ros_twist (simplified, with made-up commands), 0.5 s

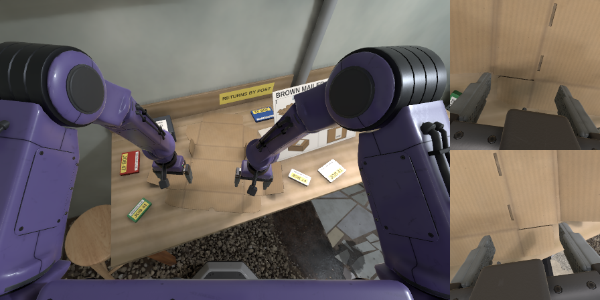R 438 -95 832, 1 5 -100, -9 -99 -5, 94. L 462 182 831, 0 -5 -100, -9 -99 5, 94. Base. Head 0 55. Camera 122 0 1497, 57 0 -82, 0 -100 0

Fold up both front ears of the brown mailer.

right_twist: {linear: {x: -0.059, y: 0.005, z: -0.096}, angular: {x: 0.02, y: -0.01, z: 0.02}}
right_gripper: {position: 0.094}
left_twist: {linear: {x: -0.059, y: 0.005, z: -0.093}, angular: {x: -0.01, y: 0.00, z: 0.00}}
left_gripper: {position: 0.094}
cmd_vel: {linear: {x: 0.000, y: 0.000}, angular: {z: 0.000}}
head: {pan: 0.00, tilt: 0.00}
